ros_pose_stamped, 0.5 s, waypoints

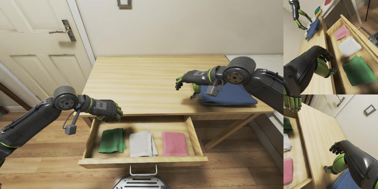R 465 -201 947, 11 1 -99, 71 70 8, 59, tips 15 10 124, 21 84 125, 4 84 125, -13 85 122, -27 87 109. L 367 140 861, 12 -1 -99, -16 99 -3, 32, tips 15 -24 124, 21 -71 125, 4 -70 125, -13 -71 122, -28 -73 109. Base. Head 0 49. Camera 100 0 1347, 66 0 -75, 0 -100 0
right_pose: {position: {x: 0.4647, y: -0.2008, z: 0.9467}, orientation: {x: 0.384, y: 0.922, z: 0.025, w: 0.048}}
right_gripper: {position: 0.0594}
right_thumb: {thumb_x: 0.0149, thumb_y: 0.0095, thumb_z: 0.1245}
right_index: {index_x: 0.0209, index_y: 0.0838, index_z: 0.1250}
right_middle: {middle_x: 0.0036, middle_y: 0.0842, middle_z: 0.1252}
right_ring: {ring_x: -0.0125, ring_y: 0.0848, ring_z: 0.1218}
right_little: {little_x: -0.0271, little_y: 0.0865, little_z: 0.1092}
left_pose: {position: {x: 0.3672, y: 0.1398, z: 0.8607}, orientation: {x: -0.080, y: 0.995, z: -0.009, w: 0.060}}
left_gripper: {position: 0.0320}
left_thumb: {thumb_x: 0.0150, thumb_y: -0.0235, thumb_z: 0.1243}
left_index: {index_x: 0.0209, index_y: -0.0707, index_z: 0.1250}
left_middle: {middle_x: 0.0037, middle_y: -0.0704, middle_z: 0.1249}
left_ring: {ring_x: -0.0126, ring_y: -0.0708, ring_z: 0.1220}
left_little: {little_x: -0.0275, little_y: -0.0729, little_z: 0.1095}
base: {forward: 0.0000, left: 0.0000, turn_left: 0.000}
head: {pan: 0.001, tilt: 0.852}

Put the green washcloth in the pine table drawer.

right_pose: {position: {x: 0.4645, y: -0.2008, z: 0.9468}, orientation: {x: 0.384, y: 0.922, z: 0.026, w: 0.048}}
right_thumb: {thumb_x: 0.0151, thumb_y: 0.0098, thumb_z: 0.1244}
right_index: {index_x: 0.0208, index_y: 0.0840, index_z: 0.1250}
right_middle: {middle_x: 0.0037, middle_y: 0.0844, middle_z: 0.1253}
right_ring: {ring_x: -0.0125, ring_y: 0.0850, ring_z: 0.1218}
right_little: {little_x: -0.0272, little_y: 0.0856, little_z: 0.1092}
left_pose: {position: {x: 0.3603, y: 0.1313, z: 0.7261}, orientation: {x: 0.004, y: 1.000, z: 0.001, w: 0.027}}
left_thumb: {thumb_x: 0.0152, thumb_y: -0.0236, thumb_z: 0.1243}
left_index: {index_x: 0.0209, index_y: -0.0708, index_z: 0.1249}
left_little: {little_x: -0.0275, little_y: -0.0731, little_z: 0.1095}
base: {forward: 0.0000, left: -0.0001, turn_left: 0.000}
head: {pan: 0.000, tilt: 0.852}
